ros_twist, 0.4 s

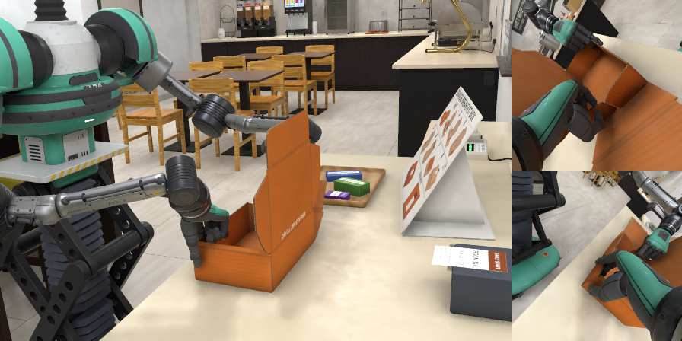R 414 -117 49, -4 4 -100, -24 97 5, 33, tips 16 33 125, 24 100 126, 6 61 125, -10 41 62, -22 40 57. L 509 115 40, 20 -12 -97, 13 99 -9, 0, tips 20 -36 106, 19 -50 107, 7 -45 62, -10 -43 56, -22 -42 50. Base. Camera 943 -921 495, -43 86 -28, 90 43 -5

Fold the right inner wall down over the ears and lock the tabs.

right_twist: {linear: {x: -0.002, y: 0.000, z: -0.044}, angular: {x: 0.07, y: 0.03, z: 0.00}}
right_gripper: {position: 0.016}
right_thumb: {thumb_x: 0.002, thumb_y: 0.005, thumb_z: -0.003}
right_index: {index_x: 0.002, index_y: -0.006, index_z: 0.000}
right_middle: {middle_x: 0.000, middle_y: -0.004, middle_z: 0.000}
right_ring: {ring_x: 0.000, ring_y: 0.000, ring_z: -0.004}
right_little: {little_x: 0.002, little_y: 0.000, little_z: -0.003}
left_twist: {linear: {x: 0.000, y: 0.000, z: 0.000}, angular: {x: 0.00, y: 0.00, z: 0.00}}
left_gripper: {position: 0.000}
left_thumb: {thumb_x: 0.000, thumb_y: 0.000, thumb_z: 0.000}
left_index: {index_x: 0.000, index_y: 0.000, index_z: 0.000}
left_middle: {middle_x: 0.000, middle_y: 0.000, middle_z: 0.000}
left_ring: {ring_x: 0.000, ring_y: 0.000, ring_z: 0.000}
left_little: {little_x: 0.000, little_y: 0.000, little_z: 0.000}
cmd_vel: {linear: {x: 0.000, y: 0.000}, angular: {z: 0.000}}
